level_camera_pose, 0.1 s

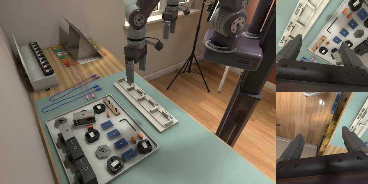R 180 359 998, 0 100 0, -46 0 -89, 94. L -5 391 623, 0 100 0, -46 0 -89, 94. Base. Camera 657, 0 62 79, 100 0 0
R545590499500600500454500411094 L499598406500600500454500411094 B500500500

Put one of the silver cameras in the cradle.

B487517460
